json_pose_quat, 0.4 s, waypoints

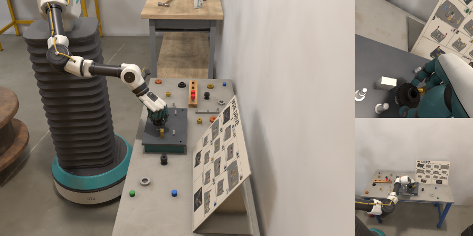R 433 -606 903, 0 0 -100, 86 -50 0, 23, tips 16 20 125, 15 72 125, 6 45 63, -10 43 56, -22 41 51. Base. Camera 408 -1742 1696, 8 82 -57, 100 -9 0
{"arm": {"position": [0.433, -0.606, 0.903], "rotation": [0.000, -0.867, -0.498, -0.002], "gripper": 0.023, "thumb": [0.016, 0.020, 0.125], "index": [0.015, 0.072, 0.125], "middle": [0.006, 0.045, 0.063], "ring": [-0.010, 0.043, 0.056], "little": [-0.022, 0.041, 0.051]}, "base": [0.000, 0.000, 0.000]}

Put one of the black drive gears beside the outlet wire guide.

{"arm": {"position": [0.433, -0.606, 0.891], "gripper": 0.008, "thumb": [0.017, 0.034, 0.122], "index": [0.017, 0.059, 0.122], "ring": [-0.011, 0.042, 0.056], "little": [-0.021, 0.041, 0.051]}}
